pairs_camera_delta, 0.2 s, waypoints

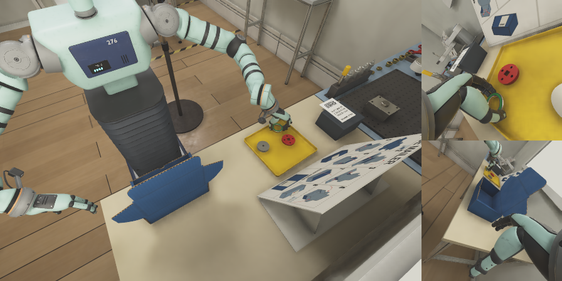R -379 195 571, 4 58 81, 100 -9 2, 81, tips 12 -11 103, 18 89 104, 3 90 105. L 280 -51 847, 4 58 81, -100 3 3, 39, tips 13 -14 104, 18 -64 105, 3 -67 105. Base. Camera 1463, -4 -58 -81

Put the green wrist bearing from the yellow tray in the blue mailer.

R: position x=+0 y=+0 z=+0 thumb thumb_x=+0 thumb_y=+1 thumb_z=+0 index index_x=+0 index_y=+0 index_z=+0 middle middle_x=+0 middle_y=+0 middle_z=+0 | L: position x=+0 y=+1 z=+1 rotation rx=+0.1 ry=-0.1 rz=+0.1 grip=-15 thumb thumb_x=+1 thumb_y=-20 thumb_z=-4 index index_x=-1 index_y=+14 index_z=-3 middle middle_x=+0 middle_y=+9 middle_z=-2 | base forward=+0 left=+0 turn_left=+0.0
